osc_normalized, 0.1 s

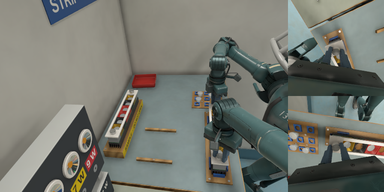R 307 -179 96, 0 0 -100, -30 95 0, 25. L 326 124 95, 0 -1 -100, 78 -63 1, 25. Base. Camera 440 645 715, 19 -81 -56, -98 -15 -12

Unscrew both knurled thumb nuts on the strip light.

[0.002, -0.003, 0.000, 0.006, -0.002, 0.303, 0.74, 0.000, 0.000, 0.000, -0.003, 0.004, 0.304, 0.74, 0.000, 0.000, 0.000]
